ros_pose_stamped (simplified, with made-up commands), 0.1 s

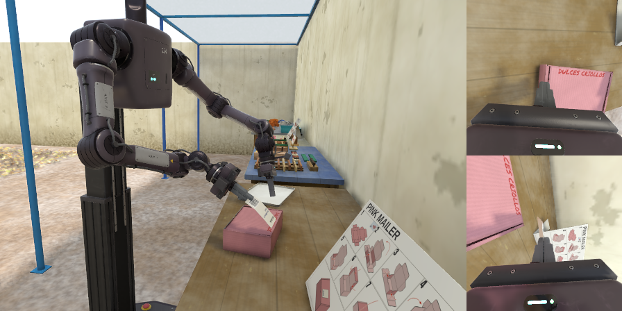R 485 -51 202, 86 -5 -50, 50 -3 86, 0. L 522 223 135, 25 -26 -93, -2 -97 26, 0. Base. Camera 684 -935 520, -27 94 -19, 96 28 2
right_pose: {position: {x: 0.4850, y: -0.0509, z: 0.2024}, orientation: {x: 0.630, y: 0.596, z: 0.342, w: 0.363}}
right_gripper: {position: 0.0000}
left_pose: {position: {x: 0.5222, y: 0.2229, z: 0.1355}, orientation: {x: 0.983, y: 0.005, z: 0.125, w: 0.131}}
left_gripper: {position: 0.0000}
base: {forward: 0.0000, left: 0.0000, turn_left: 0.000}

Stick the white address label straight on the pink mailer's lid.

right_pose: {position: {x: 0.4741, y: 0.0006, z: 0.1939}, orientation: {x: 0.627, y: 0.599, z: 0.343, w: 0.361}}
right_gripper: {position: 0.0005}
left_gripper: {position: 0.0002}
base: {forward: 0.0000, left: 0.0001, turn_left: 0.000}
